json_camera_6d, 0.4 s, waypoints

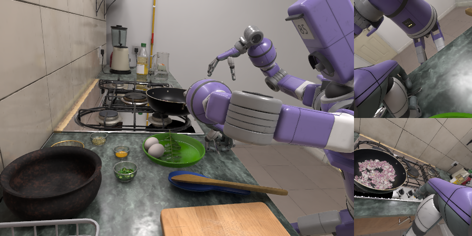R 213 -201 1075, -10 93 35, -93 -22 30, 96, tips 15 -12 123, 21 106 124, 4 106 125, -13 107 122. L 141 121 790, -14 91 39, -98 -6 -20, 9, tips 17 -29 106, 18 -64 107, 6 -44 74, -10 -40 66. Camera 1252, 10 -93 -35
{"right": {"position": [0.213, -0.201, 1.075], "rotation": [-0.361, 0.296, -0.885, -0.927, -0.220, 0.305], "gripper": 0.096, "thumb": [0.015, -0.012, 0.123], "index": [0.021, 0.106, 0.124], "middle": [0.004, 0.106, 0.125], "ring": [-0.013, 0.107, 0.122]}, "left": {"position": [0.141, 0.121, 0.790], "rotation": [0.160, 0.414, -0.896, -0.977, -0.062, -0.203], "gripper": 0.009, "thumb": [0.017, -0.029, 0.106], "index": [0.018, -0.064, 0.107], "middle": [0.006, -0.044, 0.074], "ring": [-0.010, -0.040, 0.066]}}

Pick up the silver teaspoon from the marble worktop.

{"right": {"position": [0.212, -0.201, 1.076], "rotation": [-0.361, 0.296, -0.885, -0.927, -0.219, 0.305], "gripper": 0.096, "thumb": [0.015, -0.012, 0.123], "index": [0.021, 0.106, 0.124], "middle": [0.004, 0.106, 0.125], "ring": [-0.013, 0.107, 0.122]}, "left": {"position": [0.140, 0.123, 0.792], "rotation": [0.161, 0.414, -0.896, -0.976, -0.066, -0.206], "gripper": 0.003, "thumb": [0.017, -0.034, 0.106], "index": [0.018, -0.059, 0.108], "middle": [0.006, -0.044, 0.075], "ring": [-0.010, -0.040, 0.067]}}
